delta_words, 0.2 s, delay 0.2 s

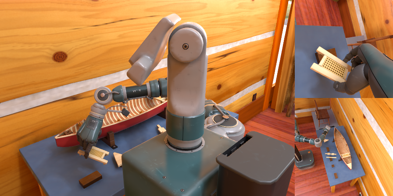R -242 543 757, -28 95 15, -22 9 -97, 34, tips 15 12 124, 15 78 125, 6 45 63, -10 42 56, -22 42 51. Base. Camera 650, -1 40 92, 100 3 0

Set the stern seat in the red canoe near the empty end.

R left 2 up 16 away 14 tipaway 7 ccw 16 close 15t501522497i502479496m500500500r500500501l501500500 B500500500
